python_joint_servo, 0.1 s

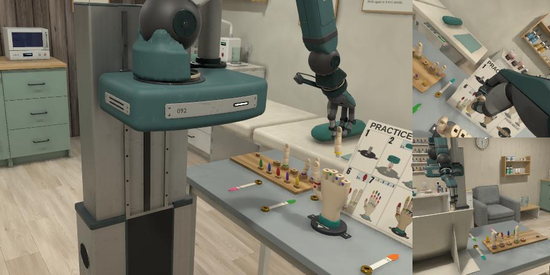R joints -89 42 114 -13 0, 55 548 262, 0 0 -100, 2 100 0, 11, tips 15 34 124, 21 60 125, 5 60 125. Torso joints 870. Base. Camera 752 -392 587, -78 55 -31, 56 83 5
arm.servo_j([-1.553, 0.739, 1.986, -0.229, -0.002])
arm.gripper.move(0.011)
arm.move_thumb(0.015, 0.034, 0.124)
arm.move_index(0.021, 0.060, 0.125)
arm.move_middle(0.005, 0.060, 0.125)
torso.move(0.870)
base.move(0.000, 0.000, 0.000)

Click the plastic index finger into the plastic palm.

arm.servo_j([-1.551, 0.727, 2.020, -0.252, -0.004])
arm.gripper.move(0.000)
arm.move_thumb(0.016, 0.044, 0.122)
arm.move_index(0.020, 0.055, 0.124)
arm.move_middle(0.005, 0.057, 0.124)
